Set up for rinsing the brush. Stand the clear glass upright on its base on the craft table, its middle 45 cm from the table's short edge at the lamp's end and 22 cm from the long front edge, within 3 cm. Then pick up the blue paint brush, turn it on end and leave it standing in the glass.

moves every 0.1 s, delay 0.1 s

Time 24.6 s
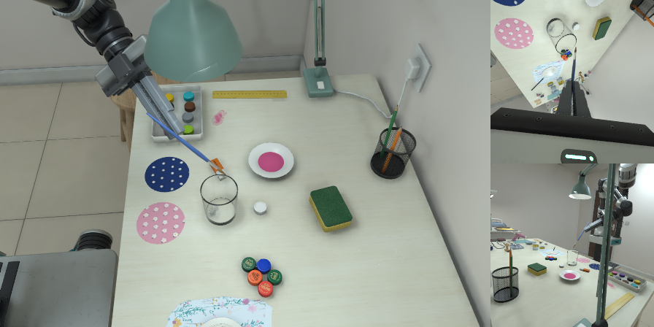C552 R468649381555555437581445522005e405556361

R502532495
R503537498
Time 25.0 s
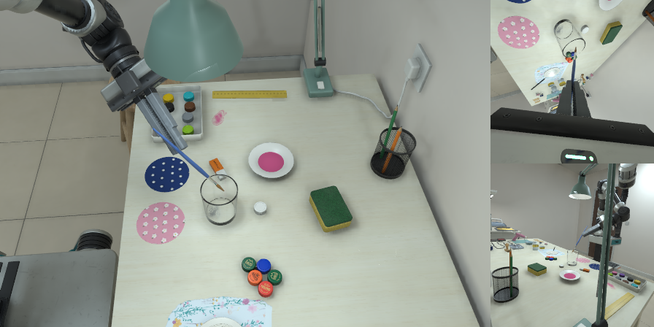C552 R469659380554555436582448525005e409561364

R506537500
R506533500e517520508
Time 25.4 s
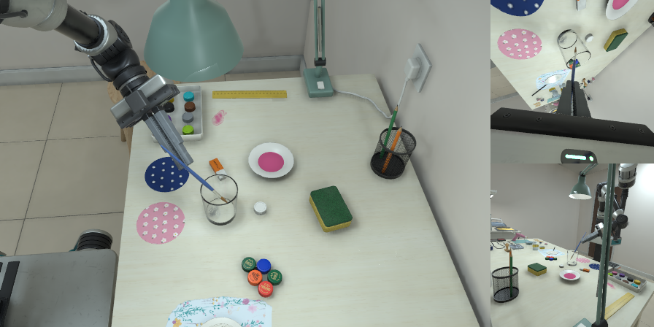C552 R471670380554555436582448525005e414567367

R503513500
R502507500
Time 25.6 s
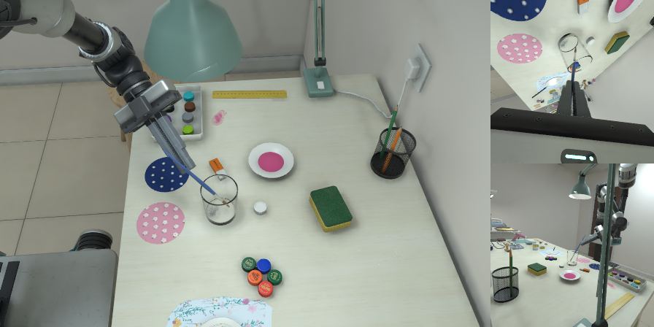C552 R471672380554555436582448525005e416569367

hold
hold
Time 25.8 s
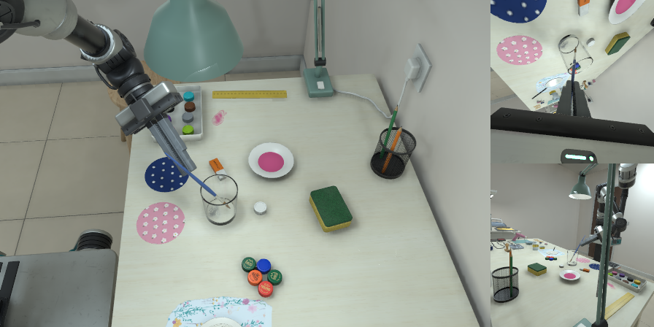C552 R472673380554555436582448525005e416570368

hold
hold
R500500500500500500540
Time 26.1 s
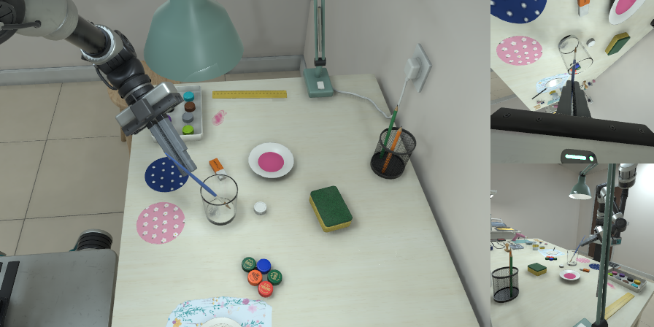C552 R472673380554555436582448525005e416570368

hold
hold
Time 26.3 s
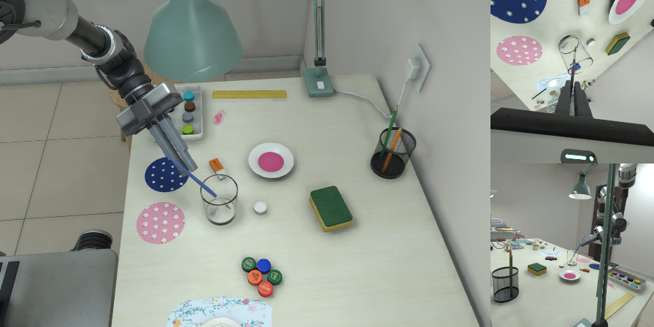C552 R472673380554555436582448525030e416570368

hold
R498498502
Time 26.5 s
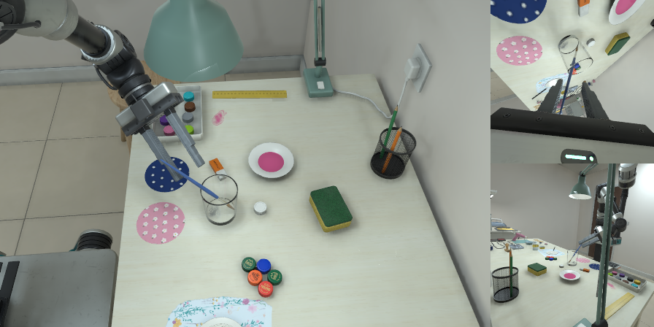C552 R472673380554555436582448525045e416570368

R495495505
R488488513
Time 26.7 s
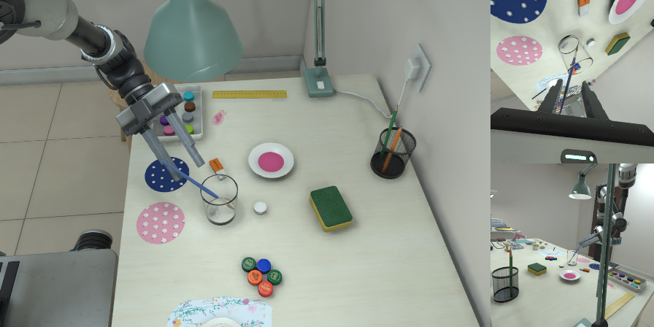C552 R471673380554555436582448525045e416569368

R481479522
R474470531500500501535
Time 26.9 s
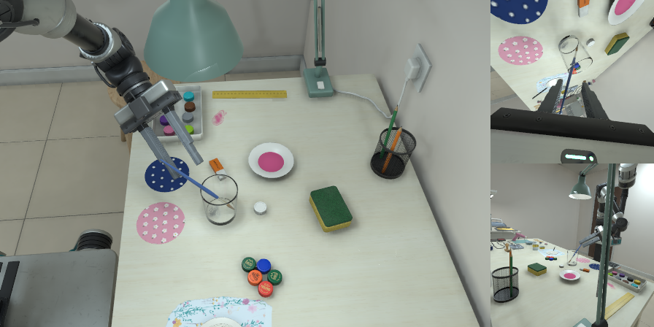C552 R470671382554555436582448525045e414568368

R470462536501500501500
R470460536501500501540
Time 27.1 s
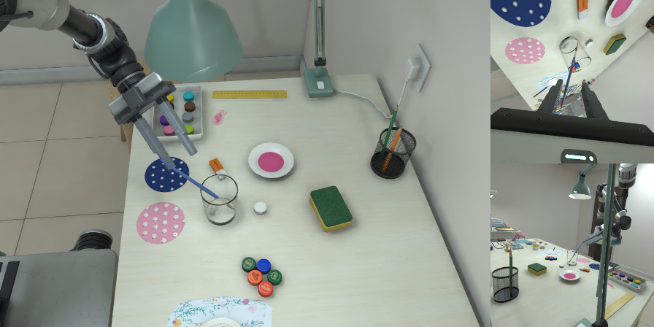C552 R466666387554555436582449525058e411566370

R472462531501500501540
R478469524501500501540
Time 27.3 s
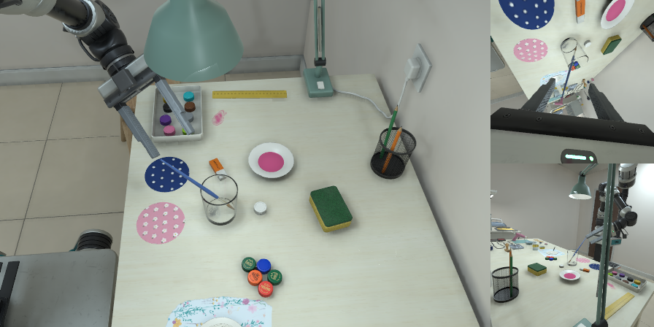C552 R461660392554556437582449524097e408564371

R485477517501500501521
R491485511
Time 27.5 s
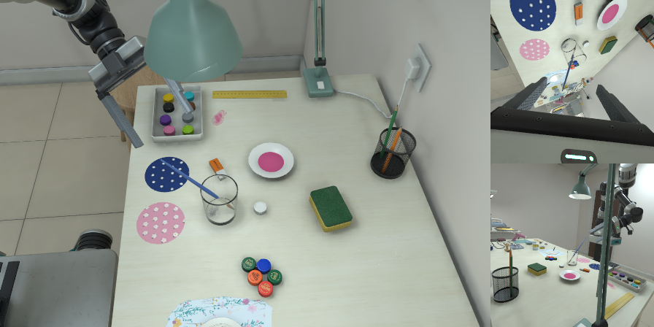C552 R458655396553557437583449524128e406563371

hold
hold
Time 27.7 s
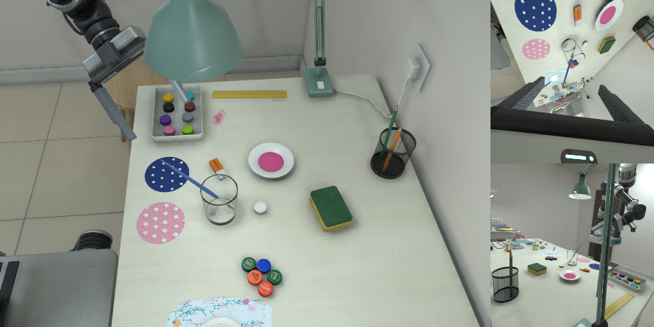C552 R456653398553557438583449524128e405562371

hold
hold
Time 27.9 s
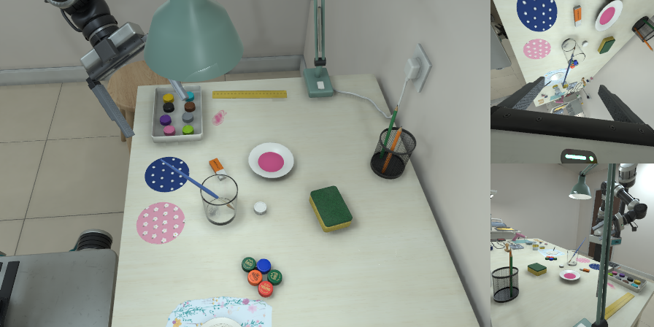C552 R456652398553557438583449524128e405562371

hold
hold
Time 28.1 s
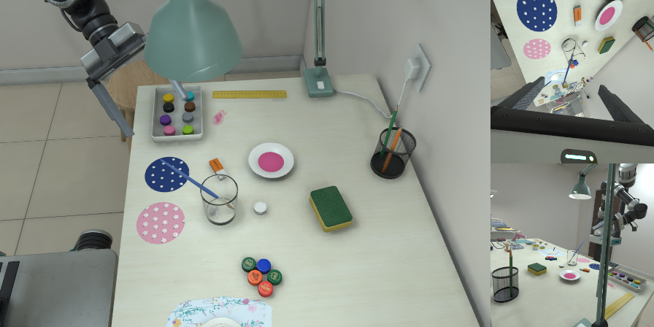C552 R456652398553557438583449524128e405562371

hold
hold
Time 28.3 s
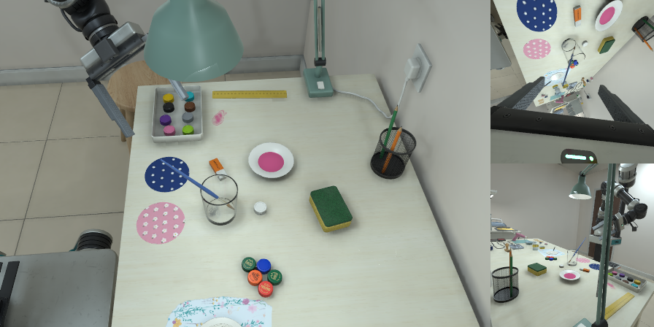C552 R456652398553557438583449524128e405562371

hold
hold
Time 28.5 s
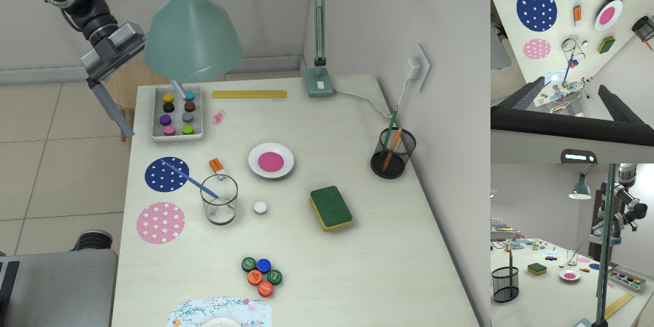C552 R456652398553557438583449524128e405562371

hold
hold
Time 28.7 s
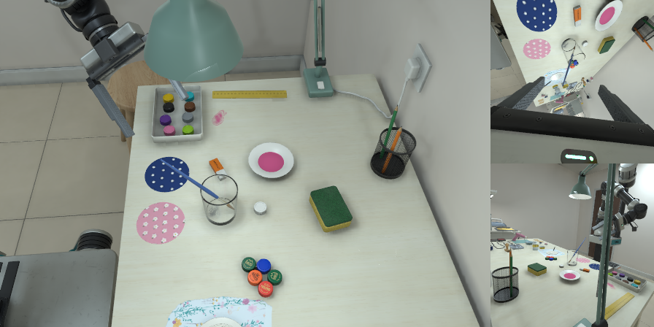C552 R456652398553557438583449524128e405562371

done
